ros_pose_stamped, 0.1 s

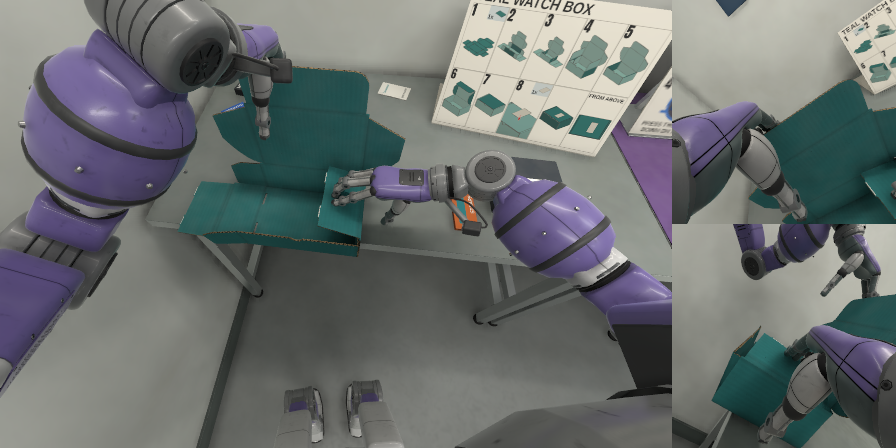R 390 -87 930, 12 50 -86, 19 84 51, 96, tips 15 -12 123, 21 104 125, 4 107 125, -13 107 121. L 484 49 1119, 23 -5 -97, -95 22 -24, 96, tips 11 12 123, 21 -106 124, 4 -108 125, -13 -107 121. Base. Head -6 60. Camera 103 -7 1388, 50 -5 -87, -10 -99 0
right_pose: {position: {x: 0.3904, y: -0.0875, z: 0.9300}, orientation: {x: 0.110, y: 0.957, z: 0.265, w: 0.033}}
right_gripper: {position: 0.0960}
right_thumb: {thumb_x: 0.0148, thumb_y: -0.0118, thumb_z: 0.1230}
right_index: {index_x: 0.0212, index_y: 0.1042, index_z: 0.1247}
right_middle: {middle_x: 0.0040, middle_y: 0.1069, middle_z: 0.1250}
right_ring: {ring_x: -0.0125, ring_y: 0.1067, ring_z: 0.1215}
left_pose: {position: {x: 0.4842, y: 0.0494, z: 1.1190}, orientation: {x: -0.618, y: 0.777, z: -0.093, w: 0.076}}
left_gripper: {position: 0.0960}
left_thumb: {thumb_x: 0.0111, thumb_y: 0.0118, thumb_z: 0.1227}
left_index: {index_x: 0.0213, index_y: -0.1059, index_z: 0.1242}
left_middle: {middle_x: 0.0040, middle_y: -0.1083, middle_z: 0.1247}
left_ring: {ring_x: -0.0125, ring_y: -0.1067, ring_z: 0.1215}
base: {forward: 0.0000, left: 0.0000, turn_left: 0.000}
head: {pan: -0.101, tilt: 1.050}

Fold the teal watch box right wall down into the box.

right_pose: {position: {x: 0.3903, y: -0.0883, z: 0.9266}, orientation: {x: 0.111, y: 0.963, z: 0.244, w: 0.029}}
right_thumb: {thumb_x: 0.0146, thumb_y: -0.0120, thumb_z: 0.1236}
right_index: {index_x: 0.0209, index_y: 0.1058, index_z: 0.1239}
right_middle: {middle_x: 0.0039, middle_y: 0.1048, middle_z: 0.1252}
right_ring: {ring_x: -0.0124, ring_y: 0.1064, ring_z: 0.1211}
left_pose: {position: {x: 0.4813, y: 0.0499, z: 1.1190}, orientation: {x: -0.618, y: 0.776, z: -0.096, w: 0.079}}
left_thumb: {thumb_x: 0.0111, thumb_y: 0.0119, thumb_z: 0.1231}
left_index: {index_x: 0.0212, index_y: -0.1053, index_z: 0.1246}
left_middle: {middle_x: 0.0037, middle_y: -0.1076, middle_z: 0.1251}
left_ring: {ring_x: -0.0125, ring_y: -0.1065, ring_z: 0.1215}
